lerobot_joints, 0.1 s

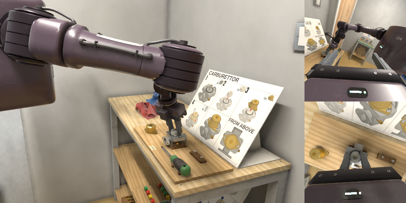R joints 76 42 -86 101 -71 -27 -48, 541 -145 73, 35 6 -93, 17 -99 1, 31. L joints 13 68 -3 111 -63 63 -118, 391 178 327, -14 -99 -7, -94 11 33, 110. Torso joints 738. Base. Camera -20 -769 427, 56 78 -28, 81 -58 1
{"right_j1.pos": 75.6, "right_j2.pos": 42.5, "right_j3.pos": -85.6, "right_j4.pos": 100.6, "right_j5.pos": -71.1, "right_j6.pos": -26.6, "right_j7.pos": -47.6, "right_grip.pos": 28, "left_j1.pos": 13.3, "left_j2.pos": 68.5, "left_j3.pos": -3.0, "left_j4.pos": 111.4, "left_j5.pos": -63.0, "left_j6.pos": 63.1, "left_j7.pos": -117.8, "left_grip.pos": 100, "t1.pos": 737.5, "forward.pos": 0.0, "left.pos": 0.0, "turn_left.pos": 0.0}

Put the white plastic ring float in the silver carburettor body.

{"right_j1.pos": 75.6, "right_j2.pos": 42.4, "right_j3.pos": -85.6, "right_j4.pos": 100.5, "right_j5.pos": -71.1, "right_j6.pos": -26.6, "right_j7.pos": -47.6, "right_grip.pos": 40, "left_j1.pos": 13.3, "left_j2.pos": 68.5, "left_j3.pos": -3.0, "left_j4.pos": 111.4, "left_j5.pos": -63.0, "left_j6.pos": 63.1, "left_j7.pos": -117.8, "left_grip.pos": 100, "t1.pos": 737.5, "forward.pos": -0.1, "left.pos": 0.0, "turn_left.pos": 0.0}
